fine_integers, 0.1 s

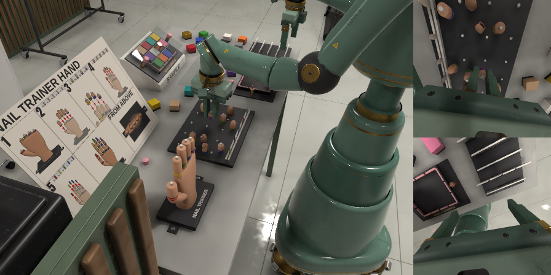R 366 -189 107, 0 0 -100, 0 -100 0, 110. L 434 289 51, 0 -1 -100, 100 -1 0, 16. Base. Camera 46 1017 693, 36 -65 -67, -87 -49 1
36583,-18884,10676,-31415,-1,12,11000,43373,28913,5088,22213,22089,-91,1579,0,0,0

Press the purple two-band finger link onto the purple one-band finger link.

36576,-18885,10680,-31416,0,4,11000,42940,30176,8127,22205,22196,-173,3,4,-15,0
